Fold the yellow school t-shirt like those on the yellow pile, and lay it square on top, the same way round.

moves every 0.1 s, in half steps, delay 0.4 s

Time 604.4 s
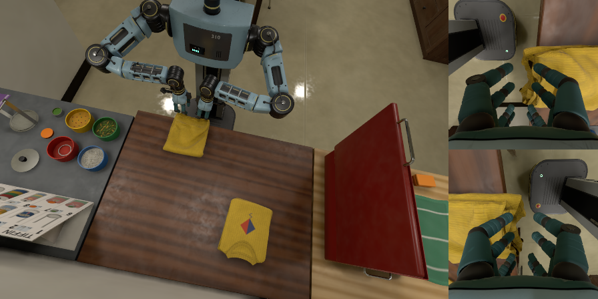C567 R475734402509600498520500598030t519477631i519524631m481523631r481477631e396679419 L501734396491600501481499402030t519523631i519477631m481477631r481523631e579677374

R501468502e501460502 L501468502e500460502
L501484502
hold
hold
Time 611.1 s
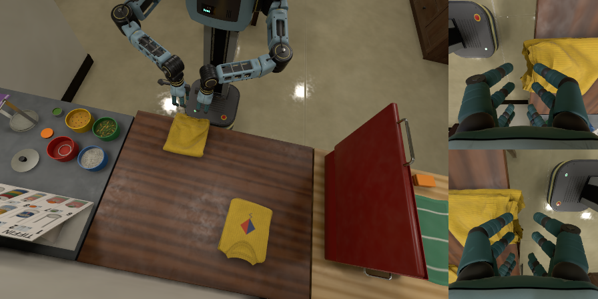C567 R474721403509600498520500598030t519477631i519524631m481523631r481477631e417665460 L500721396491600501480499402030t519523631i519477631m481477631r481523631e576662423

Re503534495 Le497532497
Re503530495 Le497530497
Re503530495 Le495528497
Re503532495 Le495530497
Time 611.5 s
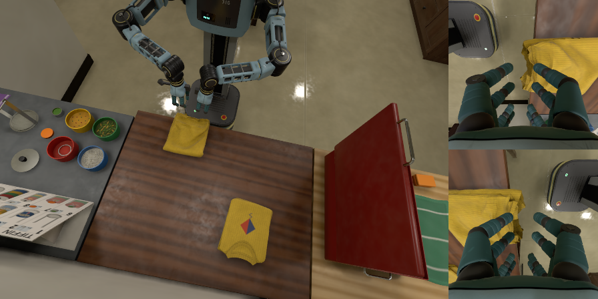C567 R474721403509600498520501598030t519477631i519524631m481523631r481477631e417670459 L500721396491600501480499402030t519523631i519477631m481477631r481523631e577667422

Re506534493 Le493532496
Re506534493 Le494534499
Re506534493 L501500502e492534498
R501500502e505532495 Le492530498
